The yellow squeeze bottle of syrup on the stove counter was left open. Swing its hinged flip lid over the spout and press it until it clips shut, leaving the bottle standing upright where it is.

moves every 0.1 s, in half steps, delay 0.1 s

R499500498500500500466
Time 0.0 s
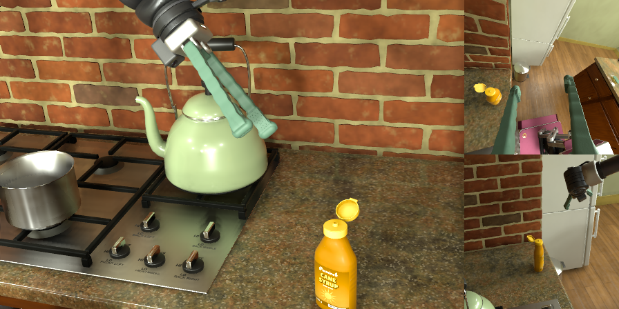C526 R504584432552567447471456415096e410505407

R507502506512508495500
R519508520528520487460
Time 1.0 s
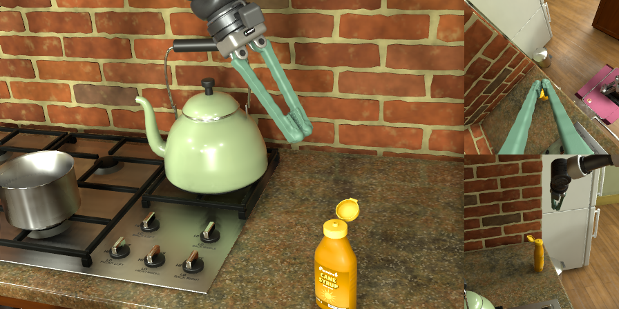C526 R520595451546584473422524443000e421509415

R538534542549548495500
R535536541549548497500
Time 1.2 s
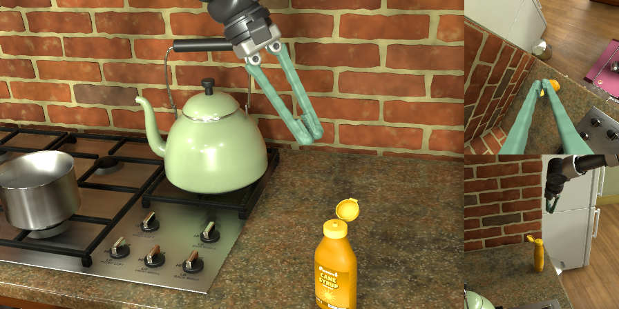C526 R524599456544588480414535464000e425511417

R533538538546548500500
R533542538545550504500
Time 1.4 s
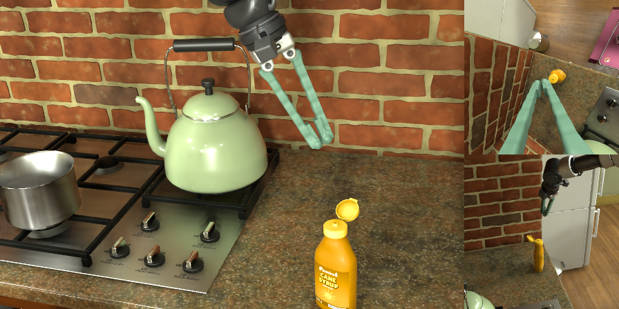C526 R528603461541590488409540487000e429513419

R531542538544552506500
R532546536545554508500
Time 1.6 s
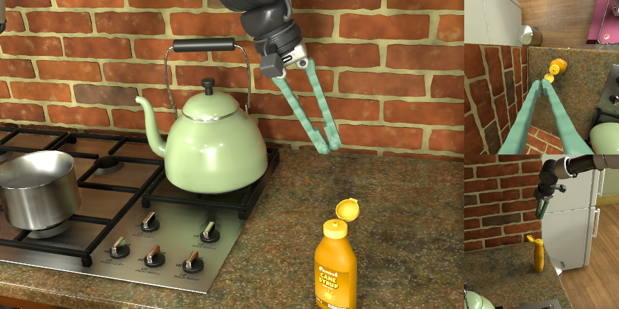C526 R532608465538593496408538511000e434515421

R528544533543552510500
R523542529542552512500
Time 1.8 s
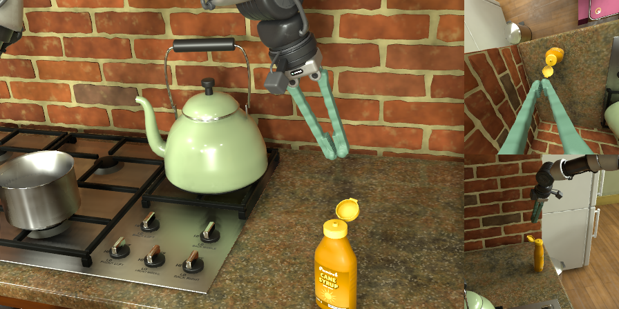C526 R535613469534594503412531535000e439518423

R520536524536544512500
R514528516526532509500
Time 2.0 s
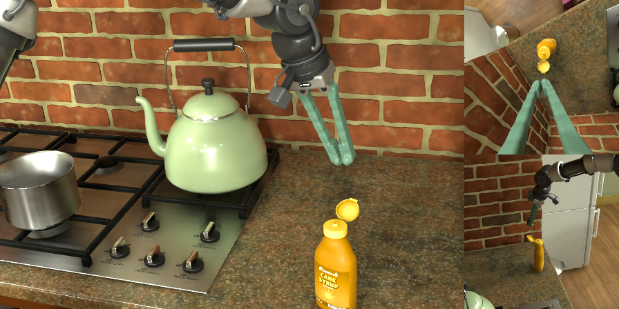C526 R538618473531594511420520556000e443521423

R509516506515518506500
R502506501
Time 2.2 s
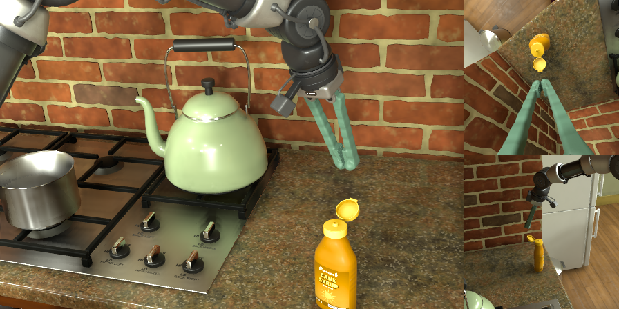C526 R539620475529594516425513565000e446523423

R499498498502502501500
hold
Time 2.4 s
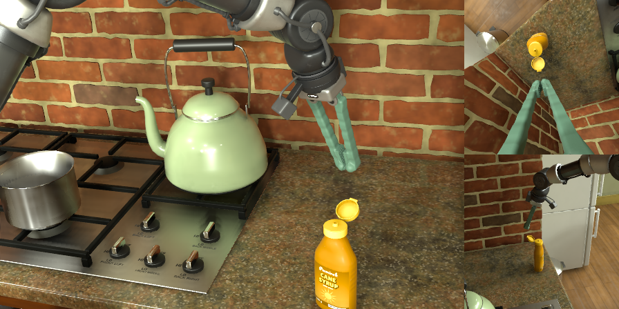C526 R540621475529594516426511566000e447524423

R499498496
R513518499
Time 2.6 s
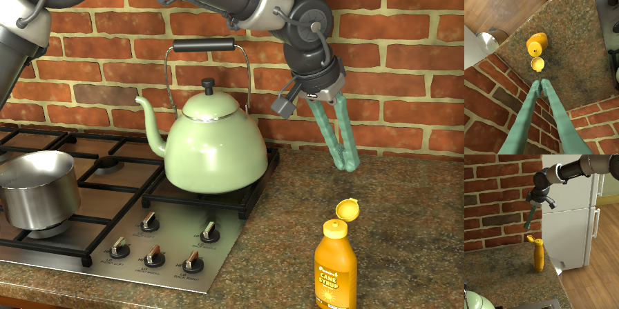C526 R539621475529594516426511567000e447524423

R531546508
R536566514
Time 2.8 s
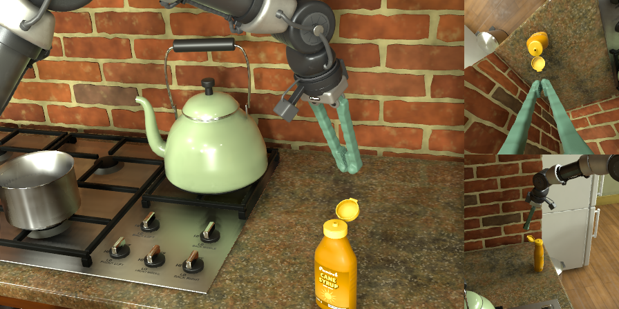C526 R541623476529594516426511567000e448525424

R525570513
R512562508
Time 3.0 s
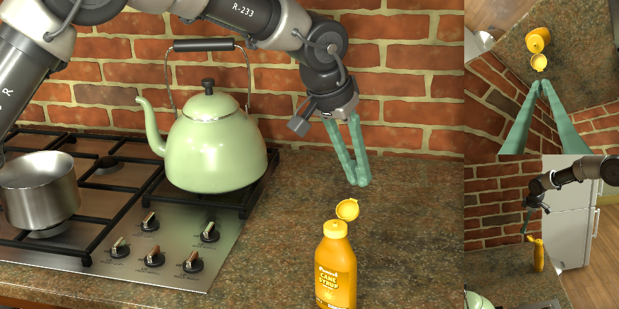C526 R546631478528595516426511567000e453530426

R506554502
R501544496
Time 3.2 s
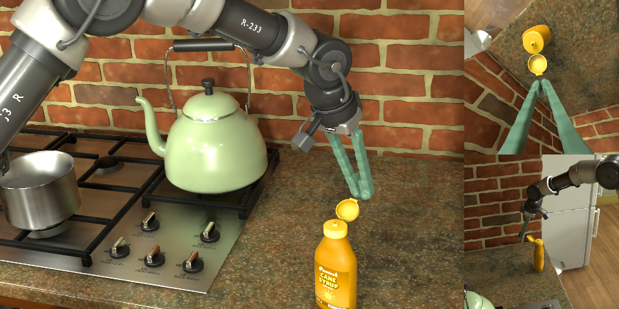C526 R547638479529594516426511567000e457533428

R494526490
R486504484
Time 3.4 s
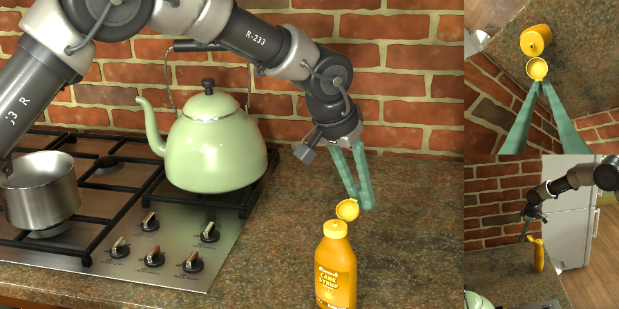C526 R547643479529594516426511567000e458536429

R484486481
R486478482
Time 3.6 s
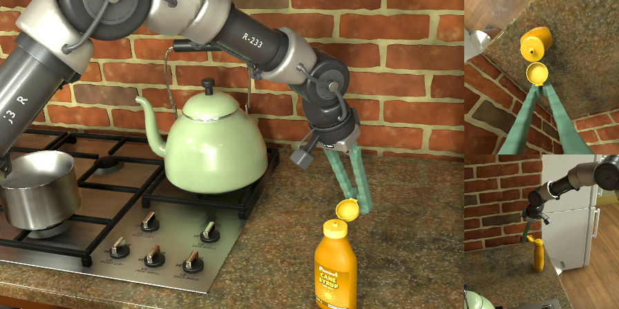C526 R545642477529594516426511567000e458535429

R486476482
R486476484
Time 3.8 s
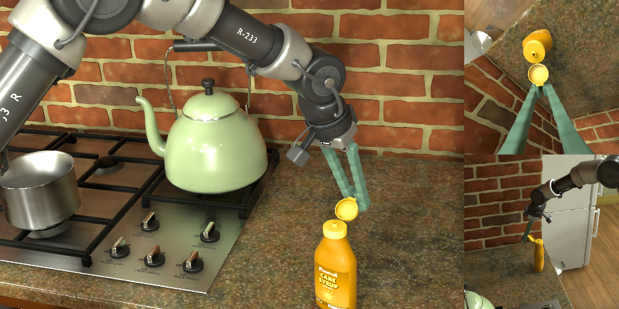C526 R544640476529594517426511567000e456533427

R486476484
R485476479
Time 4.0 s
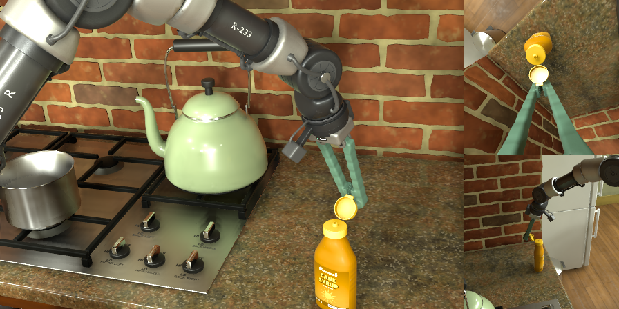C526 R542638474529594517426511567000e455530426

R482476474
R477480471
